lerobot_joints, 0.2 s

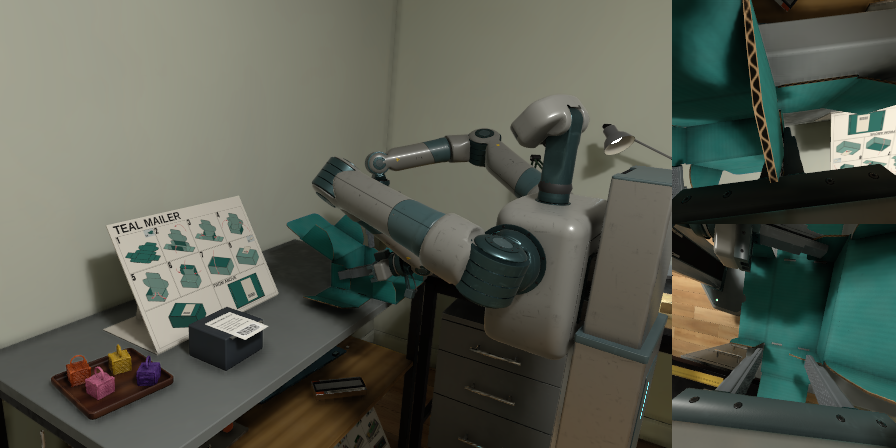R joints 115 35 -119 89 -61 84 -54, 611 -239 877, -19 2 -98, 97 16 -19, 77. L joints 104 -6 -126 121 -140 105 -35, 603 -27 830, 91 15 -38, -17 99 0, 2. Torso joints 542. Camera -251 1096 1369, 60 -75 -27, -77 -63 5
{"right_j1.pos": 114.6, "right_j2.pos": 35.1, "right_j3.pos": -118.7, "right_j4.pos": 89.4, "right_j5.pos": -60.6, "right_j6.pos": 84.1, "right_j7.pos": -53.8, "right_grip.pos": 60, "left_j1.pos": 104.4, "left_j2.pos": -6.0, "left_j3.pos": -125.6, "left_j4.pos": 120.5, "left_j5.pos": -140.3, "left_j6.pos": 104.9, "left_j7.pos": -35.3, "left_grip.pos": 1, "t1.pos": 541.8}

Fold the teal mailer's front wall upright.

{"right_j1.pos": 113.3, "right_j2.pos": 34.9, "right_j3.pos": -118.9, "right_j4.pos": 88.8, "right_j5.pos": -61.0, "right_j6.pos": 83.6, "right_j7.pos": -54.2, "right_grip.pos": 61, "left_j1.pos": 104.0, "left_j2.pos": -5.0, "left_j3.pos": -125.0, "left_j4.pos": 119.8, "left_j5.pos": -139.3, "left_j6.pos": 102.3, "left_j7.pos": -36.5, "left_grip.pos": 0, "t1.pos": 540.7}
